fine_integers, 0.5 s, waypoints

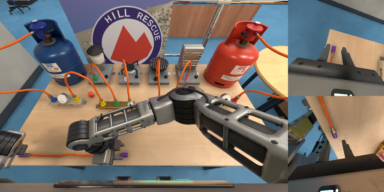R 208 93 816, -1 -34 -94, 100 -3 0, 38. L 204 517 820, 4 63 -78, 100 1 5, 37. Base. Head 0 54. Camera 113 0 1323, 58 0 -81, 0 -100 0
20837,9337,81589,20704,19984,-3592,3803,20352,51667,82011,-18205,-18735,-6967,3712,0,0,0,7,9487

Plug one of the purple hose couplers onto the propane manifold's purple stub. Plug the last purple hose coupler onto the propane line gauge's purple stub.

20632,9273,75612,20130,20263,-3751,3803,20489,51770,75850,-18324,-18355,-6335,3712,13,-5,-1,3,9482
